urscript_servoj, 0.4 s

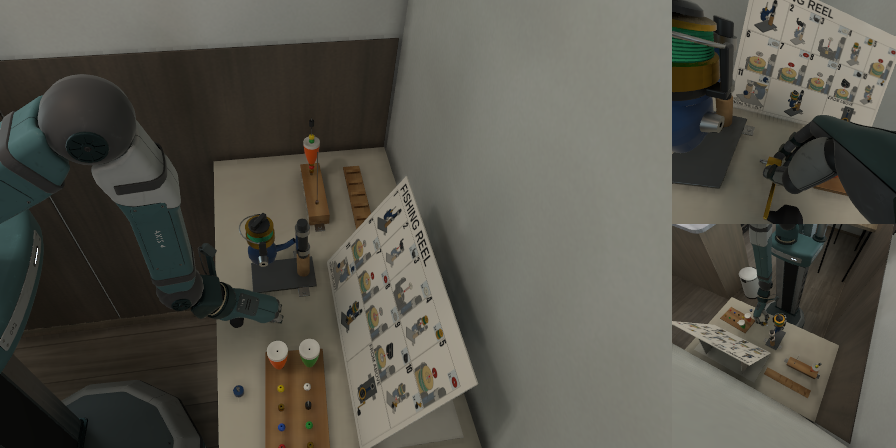R joints -8 53 128 -41 34, 509 97 44, 7 35 -93, 95 -31 -4, 7, tips 24 34 124, 21 61 126, 5 51 122. Torso joints 737. Base. Camera 556 -442 973, 11 63 -77, 99 -12 4
servoj([-0.1436, 0.9288, 2.2323, -0.7080, 0.5933])
rq_move(237)
set_thumb([0.024, 0.034, 0.124])
set_index([0.021, 0.061, 0.126])
set_middle([0.005, 0.051, 0.122])
set_torso([0.737])
set_base([0.000, 0.000, 0.0000])

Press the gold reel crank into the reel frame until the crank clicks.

servoj([-0.2028, 0.7489, 2.2671, -0.5533, 0.5153])
rq_move(255)
set_thumb([0.023, 0.054, 0.116])
set_index([0.020, 0.044, 0.120])
set_middle([0.005, 0.050, 0.122])
set_base([0.000, 0.000, 0.0001])
